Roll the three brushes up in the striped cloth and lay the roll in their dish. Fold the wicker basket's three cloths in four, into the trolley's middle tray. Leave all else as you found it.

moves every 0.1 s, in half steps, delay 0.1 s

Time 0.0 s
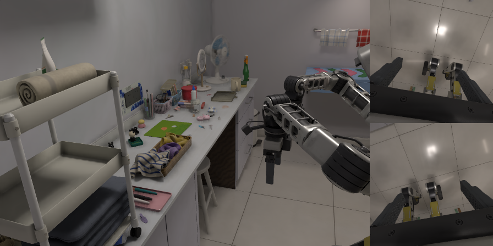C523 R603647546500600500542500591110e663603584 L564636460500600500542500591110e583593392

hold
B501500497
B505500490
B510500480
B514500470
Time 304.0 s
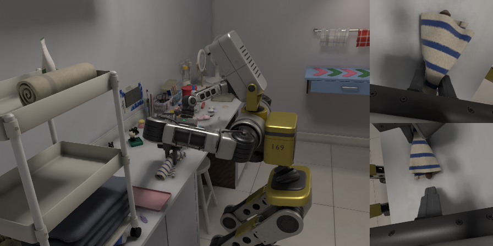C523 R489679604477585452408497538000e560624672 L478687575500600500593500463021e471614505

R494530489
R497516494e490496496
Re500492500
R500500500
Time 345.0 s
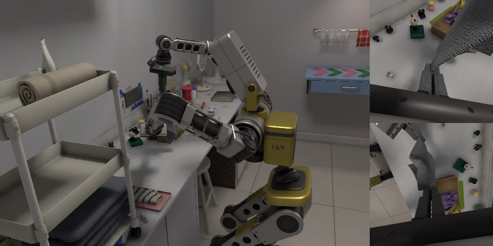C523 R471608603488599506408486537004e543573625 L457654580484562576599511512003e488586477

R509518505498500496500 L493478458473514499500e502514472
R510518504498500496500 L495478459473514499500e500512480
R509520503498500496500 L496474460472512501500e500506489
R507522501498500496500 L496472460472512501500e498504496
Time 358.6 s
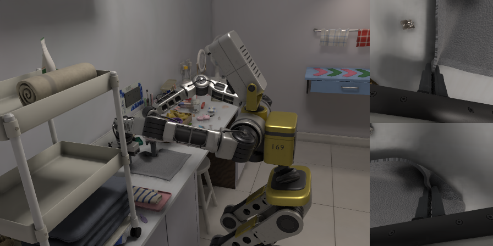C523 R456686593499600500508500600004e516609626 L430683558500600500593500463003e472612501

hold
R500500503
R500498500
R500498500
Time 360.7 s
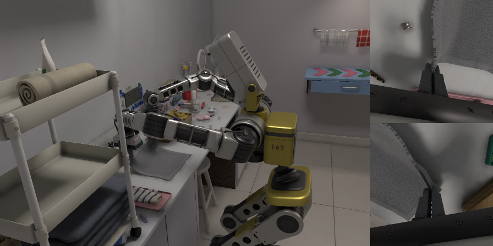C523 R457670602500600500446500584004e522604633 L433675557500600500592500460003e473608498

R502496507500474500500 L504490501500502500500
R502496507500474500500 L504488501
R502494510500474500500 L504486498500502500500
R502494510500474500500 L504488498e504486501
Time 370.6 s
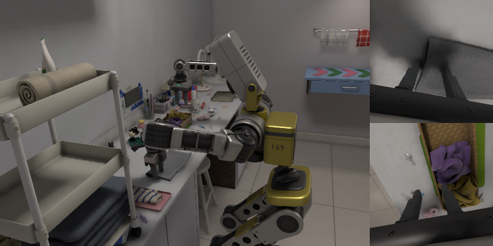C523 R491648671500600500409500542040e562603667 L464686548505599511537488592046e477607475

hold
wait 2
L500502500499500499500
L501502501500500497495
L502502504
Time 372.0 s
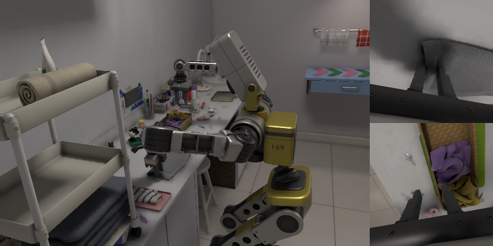C523 R491648671500600500409500542040e562603667 L465687551508598519537479591018e476609474

L503502506501500499491
L502500507501500499491
L502502504500500500495
L500502503500500500495
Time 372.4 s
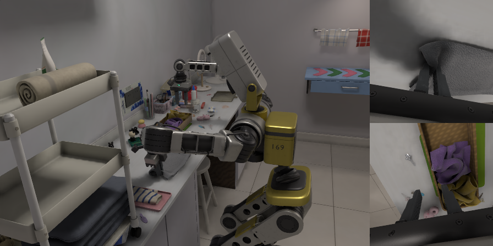C523 R491648671500600500409500542040e562603667 L466686552509597520537478590008e476610474

L500504500
hold
hold
L500498500499500501500
L501492501496500502500
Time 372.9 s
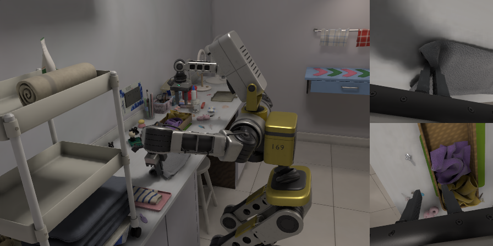C523 R491648671500600500409500542040e562603667 L466686552509597520537478590007e476610474

L501486501494500503500
L502480504494500503500
L503476506493500504500
L502476507492500503500
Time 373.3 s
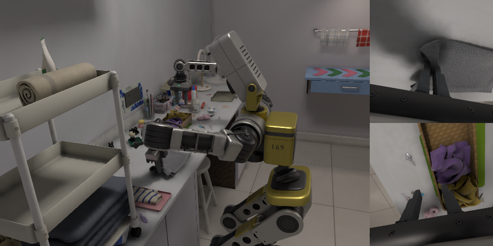C523 R491648671500600500409500542040e562603667 L466683553507598517537482591007e477607476

L503474511490500504500
L505474513487500505500
L509474517487500505500
L509472522486500506500
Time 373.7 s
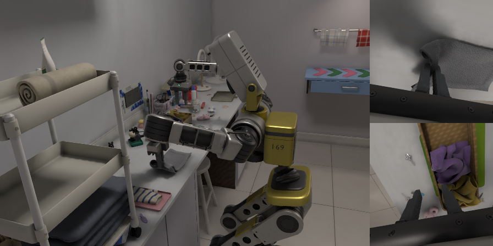C523 R491648671500600500409500542040e562603667 L467677555504600508538491592007e477603481

L509476525485500507500
L511478527483500506500e508470558
L513480529482500507500
L515482534480500509500
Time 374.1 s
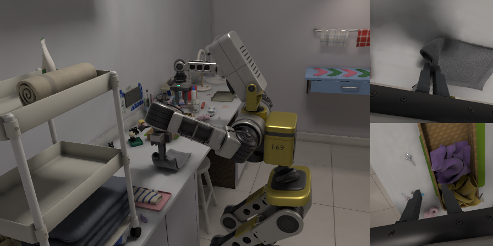C523 R491648671500600500409500542040e562603667 L470671561499600497538504593007e478597492

L515484539479500508500
L515488539479500508500
L516496538480500509500
L515502536480500509500
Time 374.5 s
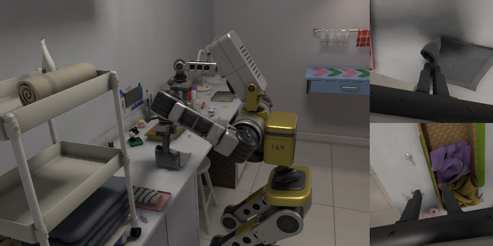C523 R491648671500600500409500542040e562603667 L473668569493598481537520591007e480593509

L515506536480500509500
L515508536480500509500
L515510534482502507500e527510570
L513512529483500506500e527512564
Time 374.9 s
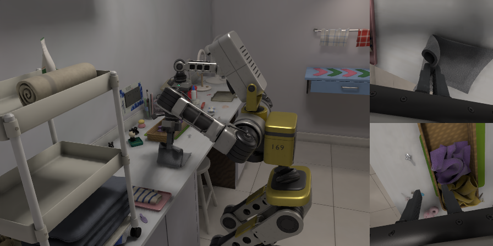C523 R491648671500600500409500542040e562603667 L476670578486593467535536587007e485595525

L511514527485500507500
L509516525486500506500
L509520522487500505500
L507522518489502506500e514532538
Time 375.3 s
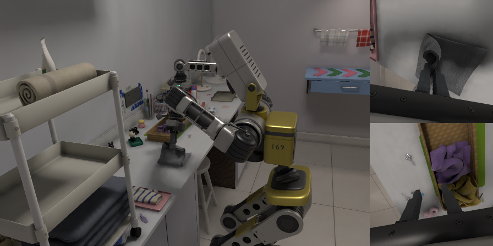C523 R491648671500600500409500542040e562602667 L479673583483588456533547582007e490599538

L506520514492502506500e506532528
L504514510494500503500e502526518
hold
L501502501
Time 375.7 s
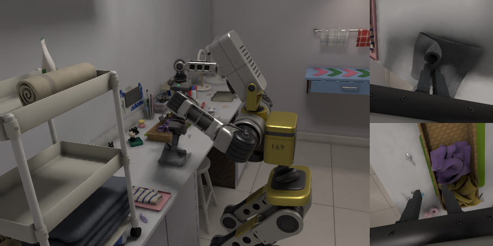C523 R491648671500600500409500542040e562602667 L480677586480585451532552579007e492605545

hold
hold
L502506507496500502500
L506512514492500503500
L507512515492500503500
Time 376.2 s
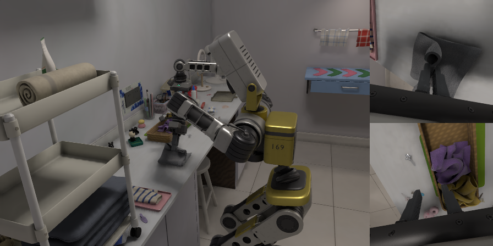C523 R491648670500600500409500542040e562602667 L480677587480585451532553578007e493606546

L506508514492500503500
L506508511493500504500e510528521
L506510511494500503500e500538511
L504510510496500502500e493544507
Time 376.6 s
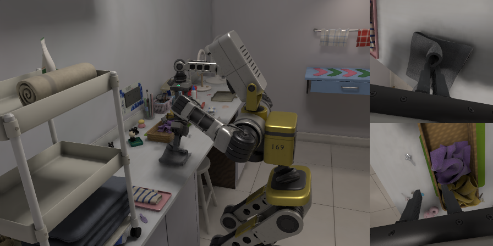C523 R491648671500600500409500542040e562603667 L482680590478581446531559575007e496612551

L504510507496500502500e493542504
Le494528500
hold
L500500500
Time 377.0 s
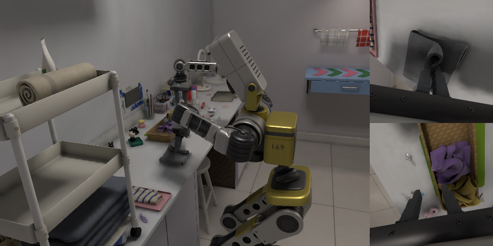C523 R491648671500600500409500542040e562603667 L483681592477580444530561574007e494620552

hold
L500500500500500500506
L499502499
L498502496501500499511
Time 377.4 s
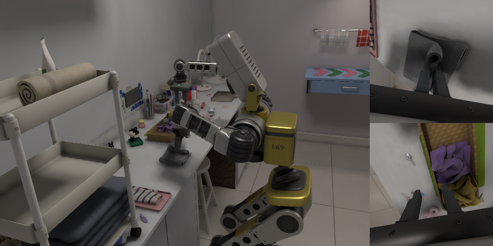C523 R491648671500600500409500542040e562603667 L483681592477580444530561574013e494620552

L498500493504500498500
L498496493506500497513
L497494494506500497500
L498494496507500498504
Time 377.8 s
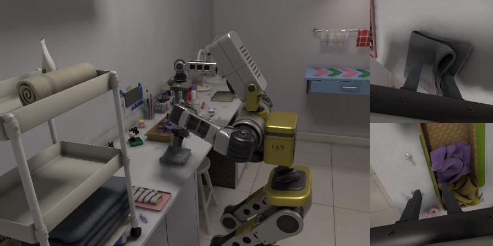C523 R491648671500600500409500542040e562603667 L482681590478581446531558575037e492619550

L500492503510500496500
L503488511514500494500
L508484521518500493500
L512480525521500490503
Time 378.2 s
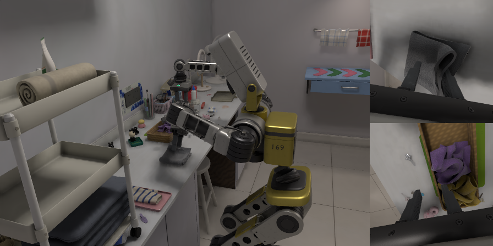C523 R491648671500600500409500542040e562603667 L482679591481586453532551580041e489617547

L510472524524500490500
L507464518528500488500
L503458508531500488500
L498456496532500487500e466472437
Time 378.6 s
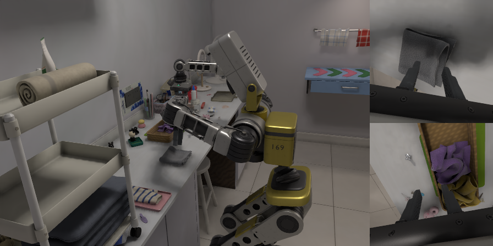C523 R491648671500600500409500542040e562603667 L484673596488594469536533587044e486613541

L494456486529500487500
L491460478525500488503
L489468473518500493500
L490478476513500495500
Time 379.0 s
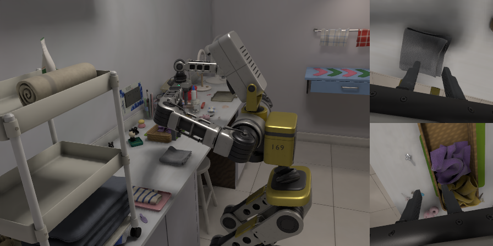C523 R491648671500600500409500542040e562603667 L483664593497600491538509592047e479609526

L494490486506500497500
hold
hold
hold
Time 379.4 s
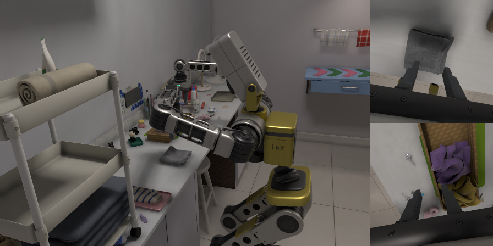C523 R491648671500600500409500542040e562603667 L482661590499600497538503592047e476608520

hold
L498510493504500498500
L495520485506500497497
R500500500 L491528475510502496500
L488532469514502494500
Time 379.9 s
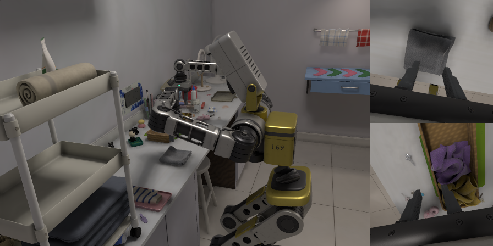C523 R491648671500600500409500542040e562603667 L482663588500600500538500592044e475610517

L488532464515502493500
L488530464515502493500
L488532466514500494500
L487536468514500494500
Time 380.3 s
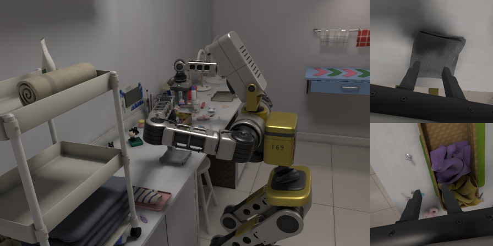C523 R491648671500600500409500542040e562603667 L479670581505599511539488591044e471616503

L489540473514502494500e496528444
L491540478514502494500
L495536485510502496500
L497528492506500497500
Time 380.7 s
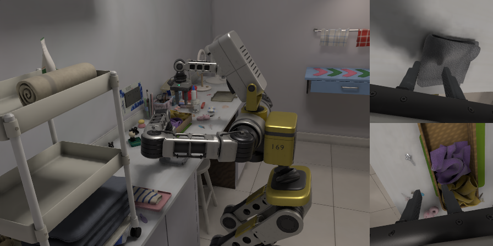C523 R491648671500600500409500542040e562603667 L477679575510597522539476589044e470623491

L499514499
hold
hold
hold
hold
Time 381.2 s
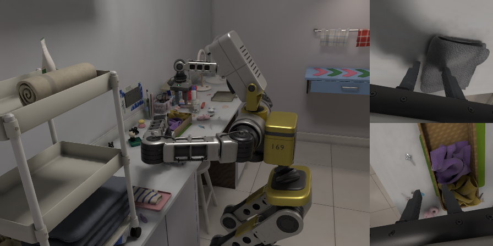C523 R491648671500600500409500542040e562603667 L476682574511596524539474588044e470626488

L500508500
L500518500
L500520500
L500516500
hold
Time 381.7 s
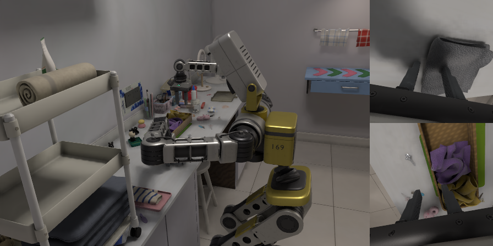C523 R491648671500600500409500542040e562603667 L476685574511596524539473588044e470627489

hold
hold
L499500499501500499500
L499500499504500498493
L500500503504500498500
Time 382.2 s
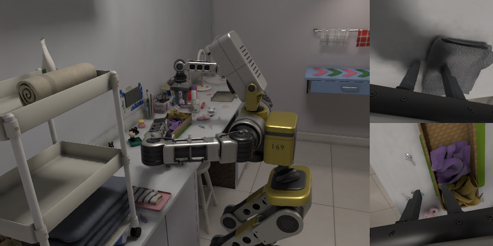C523 R491648671500600500409500542040e562603667 L476686574511596525539473588044e470628488

L503500506506502497492
L503500506508502497500
L502500504510500496496
L503500506510500496500
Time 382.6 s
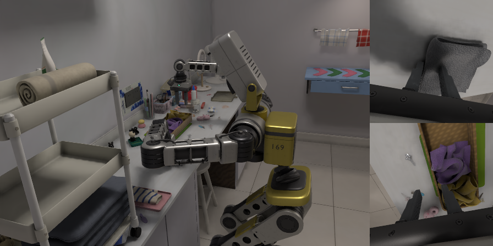C523 R491648671500600500409500542040e562603667 L476686575513595529539468586032e470629486

L502500504510500496496
L502500504510500496500
L502500504511500494497
L502500504511500494500
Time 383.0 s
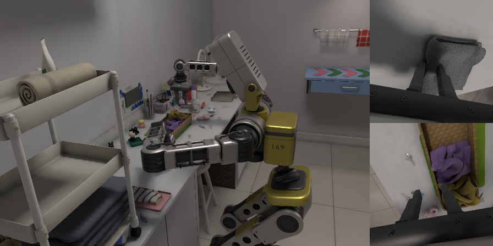C523 R491648671500600500409500542040e562603667 L477686576516592536538460584024e471631483

L503500503510500496490
L503500503504500498490
L503498506500500500494
L502498504500500500494
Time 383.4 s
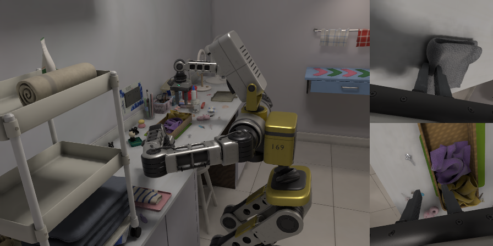C523 R491648671500600500409500542040e562603667 L477685576519589542536454581013e471634481

L500500503500500500495
L499502501500500500495
hold
L500502500
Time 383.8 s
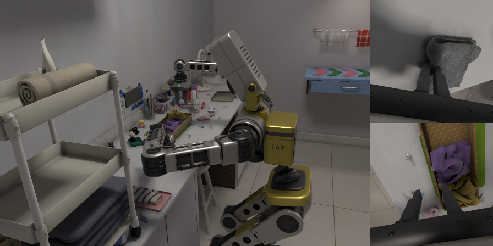C523 R491648671500600500409500542040e562603667 L477685577519589542536454581009e471633482

hold
L500498500
L501488501
L500478503
L502462504
L503450503500498500500
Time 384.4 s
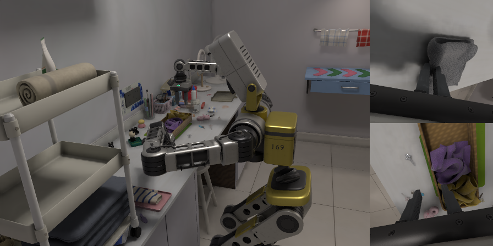C523 R491648671500600500409500542040e562603667 L478683577519589542536454581009e471632482

L501446499500494500500
L498446493500490500500
L497446486499488499500
L497448480497486500500
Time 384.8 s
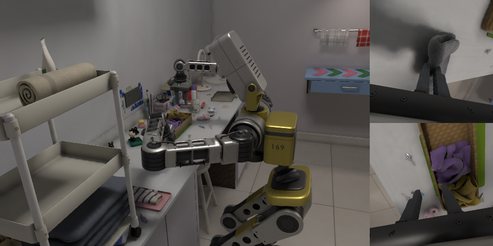C523 R491648671500600500409500542040e562603667 L478671577517589543533454582009e471627481

L497450477497484500500e508466483
L495450479497482500500
L494452478497482500500
L495452476497482500500
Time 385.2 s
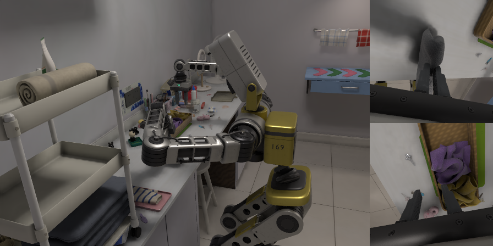C523 R491648671500600500409500542040e562602667 L477660572511590542523456587009e473620477

L495450476497482500500
L495452479497482500500
L495462482497486500500
L497474486497490500500
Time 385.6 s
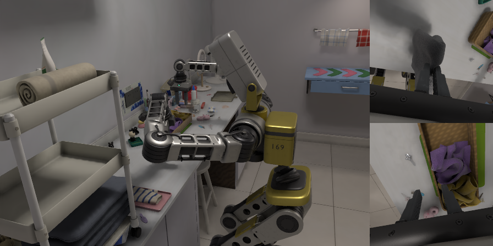C523 R491648671500600500409500542040e562602667 L476649567505591542511458590009e475615474

L498486493
L499496499500498500500
hold
L501500501
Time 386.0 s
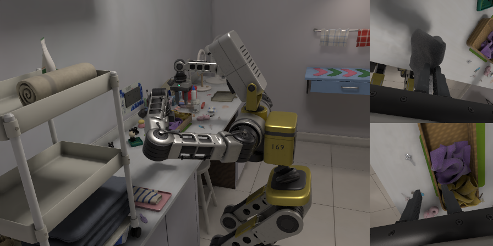C523 R491648671500600500409500542040e562602667 L475645565503591541508459591008e476613473

hold
hold
hold
hold
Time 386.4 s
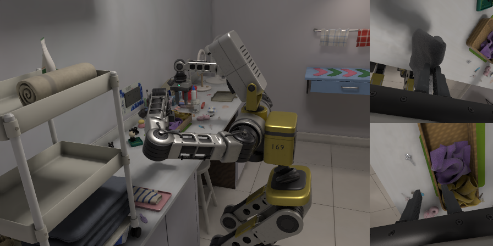C523 R491648671500600500409500542040e562602667 L475645565503591541507459591008e476613473

hold
hold
hold
hold
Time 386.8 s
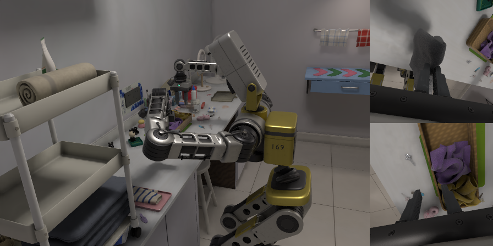C523 R491648671500600500409500542040e562602667 L475645565503591541508459591008e476613473

hold
hold
hold
hold
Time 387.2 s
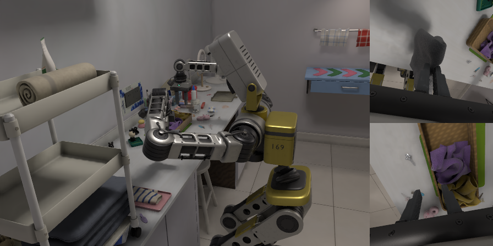C523 R491648671500600500409500542040e562602667 L475645565503591541508459591008e476613473

hold
hold
hold
hold
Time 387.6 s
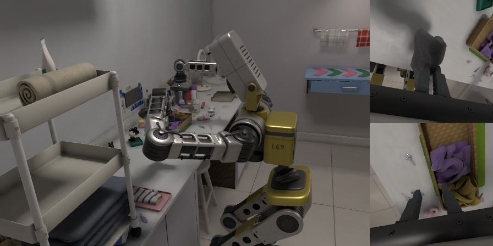C523 R491648671500600500409500542040e562602667 L475645565503591541508459591008e476613473

L500492486503494500500
L501486467506486500500
L504478449510480501500
L506474436511478503500e541500423
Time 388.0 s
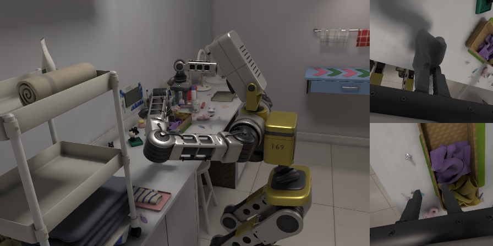C523 R491648671500600500409500542040e562602667 L475644562501590543503457590008e477613469

L505470431513476501500
L505470431513474501500
L505470431513474501500
L504470432513474501500
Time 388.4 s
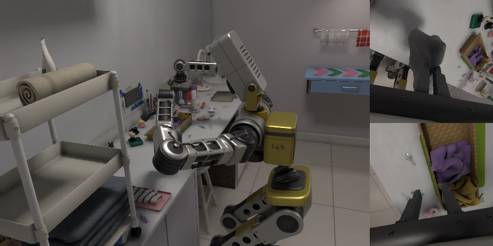C523 R491648671500600500409500542040e562603667 L477637547491586551488449585008e487615451

L503470431513474504500
L504472429513476504500
L504472429511476503500
L503472428511474503500
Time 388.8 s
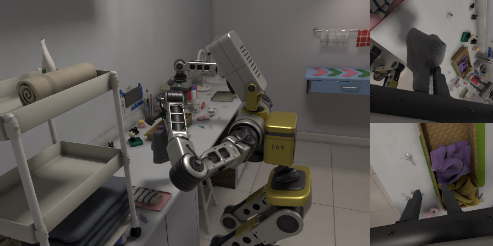C523 R491648671500600500409500542040e562603667 L478631531478580556474440576008e501620438

L501474426511474505500
L501476424513476507500
L501476424513476507500
L500478422510474507500
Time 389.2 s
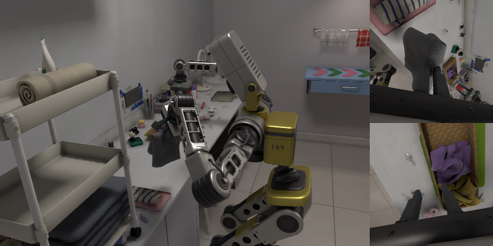C523 R491648671500600500409500542040e562603667 L478625515464573558463432564008e516628428

L498480421509474508500e559542484
L498480421510476510500e554546490
L498480421510476510500
L497480419510474510500
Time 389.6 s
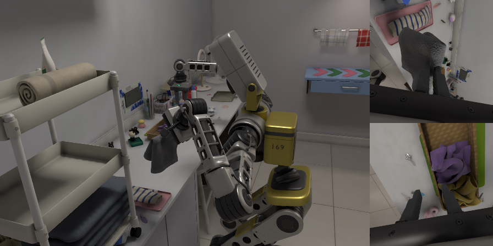C523 R491648671500600500409500542040e562603667 L479620497449566555457425550008e530638425

L497480419510474510500
L498480418510476510500
L495478415509476511500e528530505
L491474414509476511500
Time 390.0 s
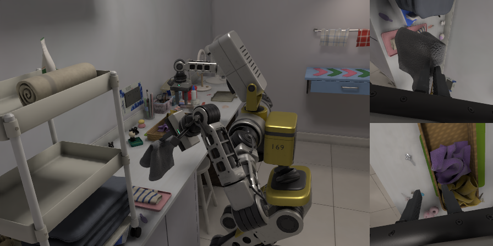C523 R491648671500600500409500542040e562603667 L478616479435558549455418536008e540645425

L487474413509478508500
L484474413507480510500
L478472416506484508500e500504500
L474470417506486508500e490498499
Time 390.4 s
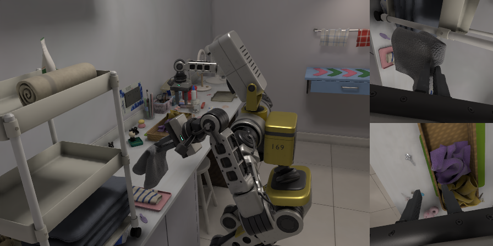C523 R491648671500600500409500542040e562603667 L476610460423550540456413524008e544649425

L470470419503488508500e489488497
L468470420503490508500e483486498
L467468422503490508500
L466468420503490508500
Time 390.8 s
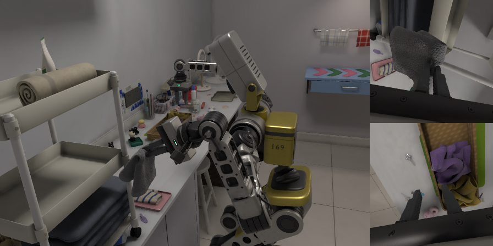C523 R491648671500600500409500542040e562602667 L470604441417544535460410517008e541647425

L464466422503492508500
L461464425503492508500
L457462429503492508500
L456458433503492508500
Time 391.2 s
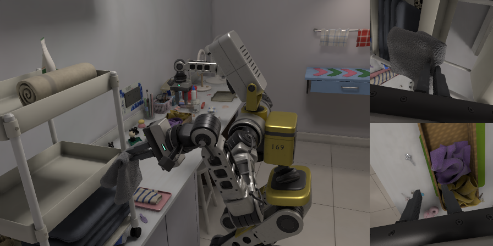C523 R491648671500600500409500542040e562603667 L462596424413539531464408513008e535641424

L452454437503494511500
L449452443502494510500
L457460456502496507500
L467470471502498507500
